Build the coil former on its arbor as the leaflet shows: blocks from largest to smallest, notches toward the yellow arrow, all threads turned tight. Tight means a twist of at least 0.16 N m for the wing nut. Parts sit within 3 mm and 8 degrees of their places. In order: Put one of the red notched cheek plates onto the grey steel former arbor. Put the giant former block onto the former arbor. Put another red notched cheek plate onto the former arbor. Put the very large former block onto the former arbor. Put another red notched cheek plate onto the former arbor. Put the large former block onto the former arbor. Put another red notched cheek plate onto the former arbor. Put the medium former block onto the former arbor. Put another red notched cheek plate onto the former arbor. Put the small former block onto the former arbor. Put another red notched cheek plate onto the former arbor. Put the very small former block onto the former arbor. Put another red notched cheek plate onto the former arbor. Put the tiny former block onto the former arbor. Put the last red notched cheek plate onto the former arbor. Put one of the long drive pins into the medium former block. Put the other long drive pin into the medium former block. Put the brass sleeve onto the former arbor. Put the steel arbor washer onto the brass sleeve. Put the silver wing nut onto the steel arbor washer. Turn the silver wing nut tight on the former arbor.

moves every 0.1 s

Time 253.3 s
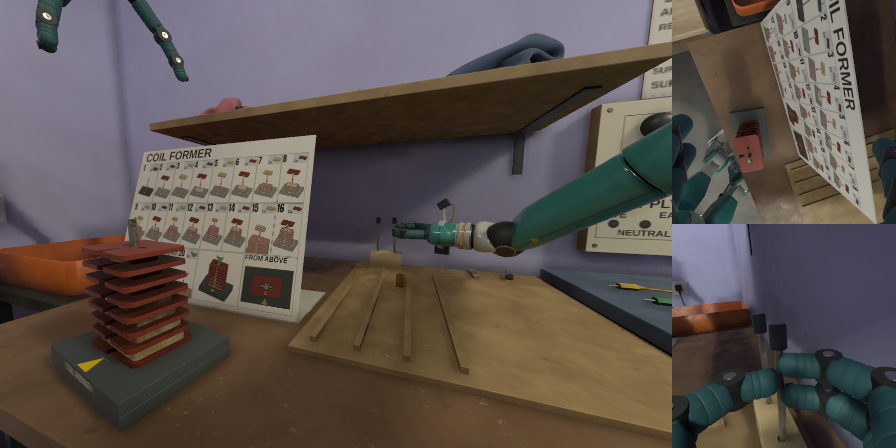C506 R537522394419502559559500581000t500488629i512505630m488505630e598482297 L418449338504599514559486579126t500575645i512426647m488426647e392428269 E497506

R500492501
R500483501
R500474501
R499472499m500499500
R493477490t500501500i500499500m500499500
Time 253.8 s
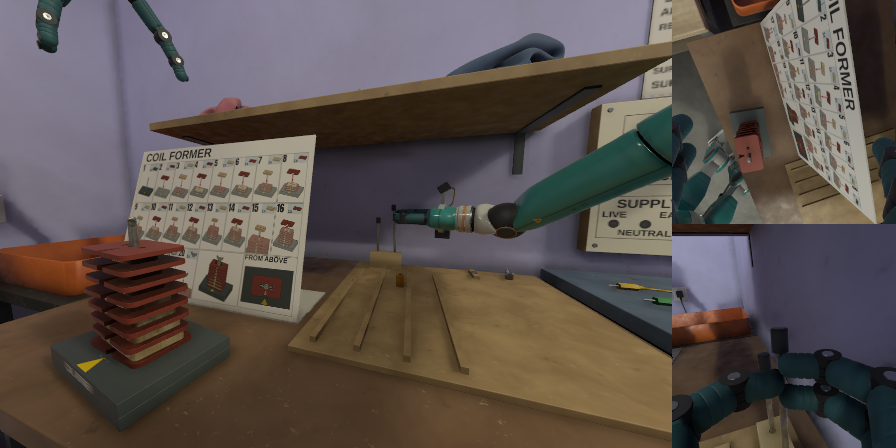C506 R537513394419502559559500581000t500491628i512505629m488504629e601475296 L418449338504599514559486579126t500575645i512426647m488426647e392428269 E497506

R486484480500499500500t500501500m500499500
R477492468t500501500m500499500
R470497459500499500500t500501500i500499500m500499500
R467500454500498499500t500501500e517498486
R467500454i500499500m500499500e513502489
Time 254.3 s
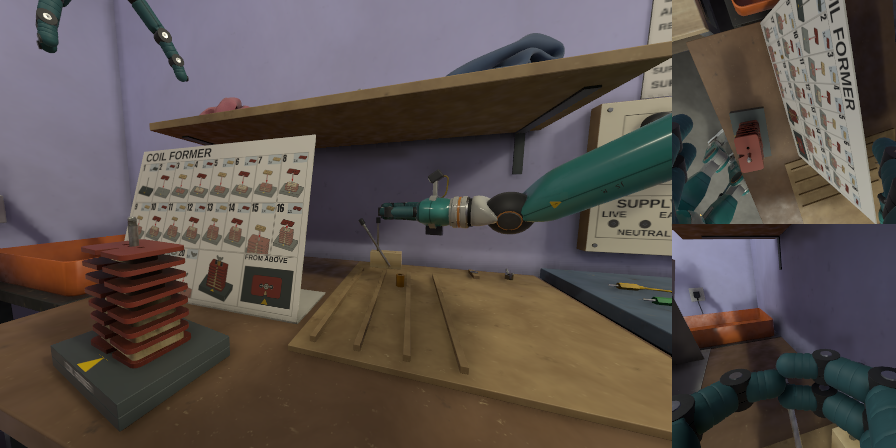C506 R523508373419502558558500581000t500492628i512504630m488503629e610471289 L418449338504599514559486579126t500575645i512426647m488426647e392428269 E497506

R467501454500498500500t500501500i500499500e510506491
R467501453m500498500e509507492
R467500453500498500500t500502500e503505497
R466501453i500498499
R466499455500498500500t500501500i500499500m500499500
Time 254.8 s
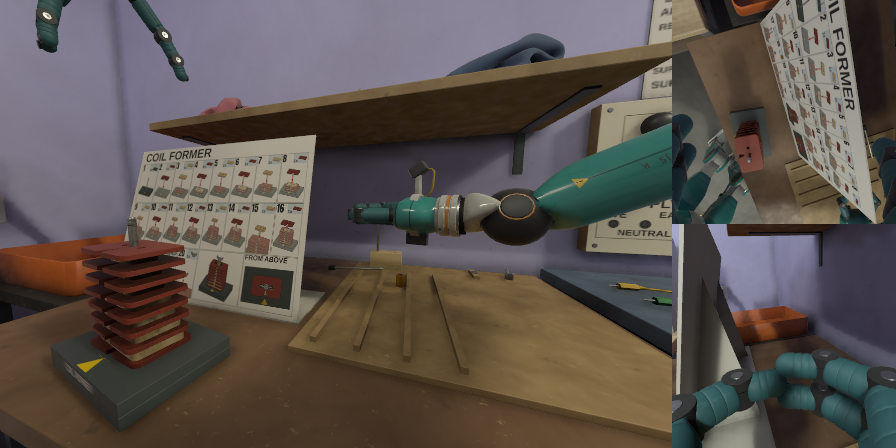C506 R505509348417502556556501583000t500493629i512503630m488503630e614474286 L418449338504599514560486579126t500575645i512426647m488426647e392428269 E497506

R466501454500498499500m500500499
R467501454
R467500454500499500500e479500517
R465498456500498500500m500499500
R463494458
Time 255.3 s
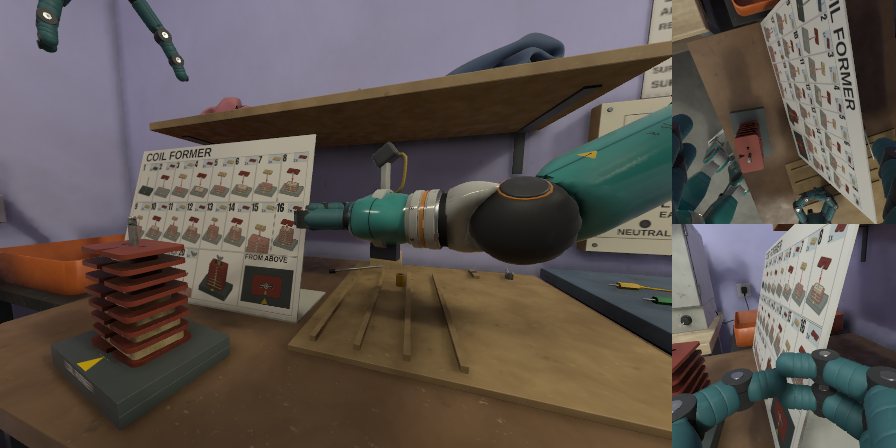C506 R486508324416502554554500584000t500493629i512503630m488503630e604474294 L418448338504599514559486579126t500575645i512426647m488426647e392428269 E497506

R461489461500498500500m500499500
R459485464
R458479469500499500500e449490523
R457475473500499500500e444475521
R456471477500498500500e439461514
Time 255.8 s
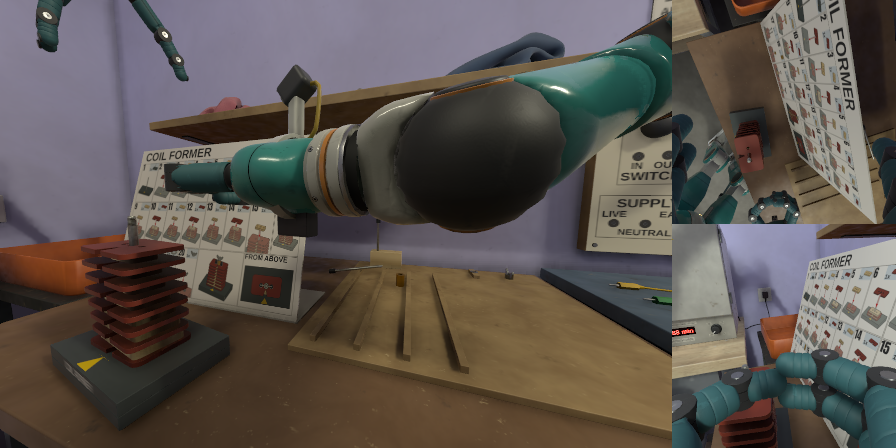C506 R464497306415502552552500585000t500493629i512503630m488503630e579470306 L418448338504599514560486579126t500575645i512426647m488426647e392428269 E497506

R456468481e442459507
R457469486500499500500e449464501
R459473490499499500500e455462495
R466485501e468475495
R474497511e481494498
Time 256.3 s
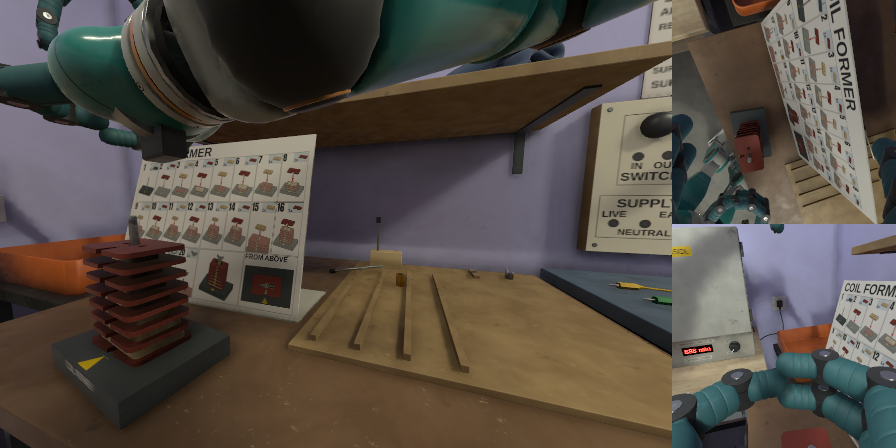C506 R444485302414502551551500586000t500493629i512503630m488503630e553451306 L418448338504599514559486579126t500575645i512426647m488426647e393428270 E497506

R483505516e491505501
R490508515e497508502
R496505509e500503501
hold
hold
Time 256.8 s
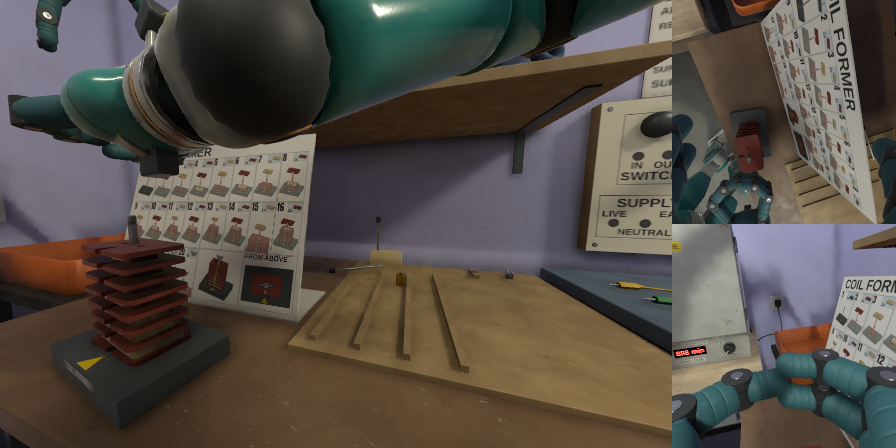C506 R439487308414502551551500586000t500493629i512503630m488503630e550453306 L418448338504599514559486579126t500575645i512426647m488426647e392428270 E497506

hold
R508501501
R517502503t500497500i500504500m500504500
R532503505500501500500t500490502i500510500m500510500
R544503506500502500500t500487501i500515500m500515500
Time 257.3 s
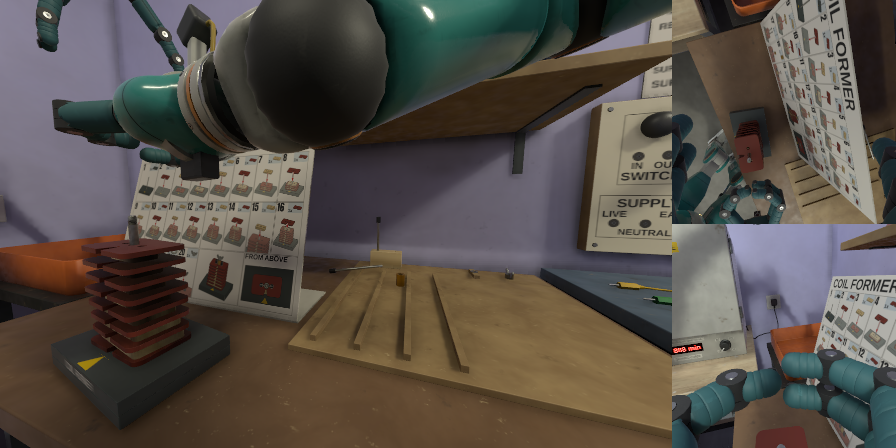C506 R446487309414502551551500586000t500490629i512507630m488507630e557453307 L418448338504599514559486579126t500575645i512426647m488426647e392428269 E497506

R550504507t500489501i500513500m500513500
R552504507501502500500m500509501
R553504507501502500500t500498500
R552505509500502500500
R551505513500502500500e557501476
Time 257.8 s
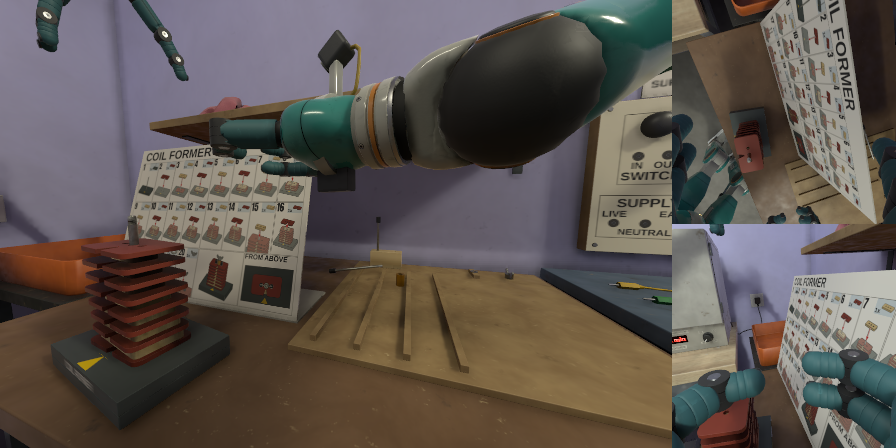C506 R477490313416502555555500584024t500479630i512520630m488520631e587455301 L418448338504599514559486579126t500575645i512426647m488426647e392428269 E497506

R549505518500502500500e555502471
R546506525500503500500e547502470
R542508531500504500500e539504472
R537507537500504500500
R533508542499505499500
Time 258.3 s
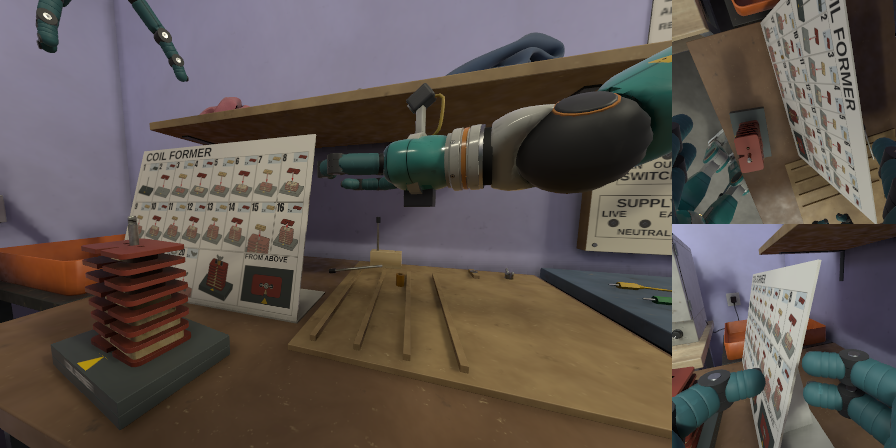C506 R500493329420502560560500580024t500479630i512520630m488520631e611456286 L418448338504599514559486579126t500575645i512426647m488426647e392428270 E497506

R529507545500505499500
R526507545500504500500
R526508546500505500500
R526508546500505500500e502507500
R526508546500505500500e500506502
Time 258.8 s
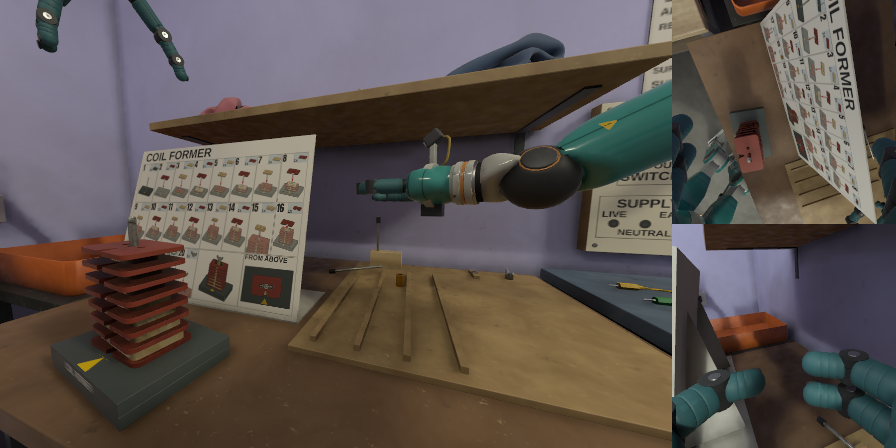C506 R515498354425503566566500575024t500479630i512520630m488520631e616461282 L418448338504599514560486579126t500575645i512426647m488426647e392428269 E497506

R526508546500505500500e497508505
R525508546500505501500e496510507
R525507546500505501500e494511508 Le500499500
R524508546500505500500e491511510
R521508547501505500500e487512514
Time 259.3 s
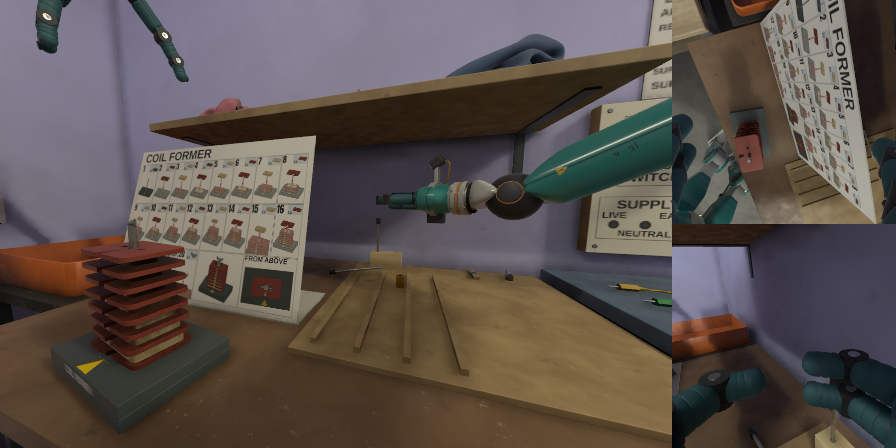C506 R528503379431503572572500569024t500479630i512520630m488520631e613467286 L418449338504599514560486579126t500575645i512426647m488426647e392428269 E497506

R509509545500504501500e479512520
R497509541500503501500
R491502531
R491504518
R494501509
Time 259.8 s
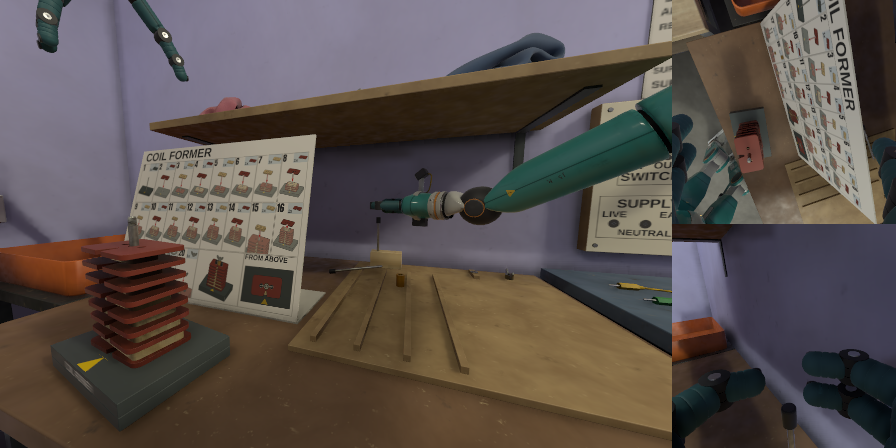C506 R526505396433502574574500567024t500479630i512520630m488520631e602472295 L418449338504599514559486579126t500575645i512426647m488426647e392428269 E497506

hold
hold
hold
hold
R500507500
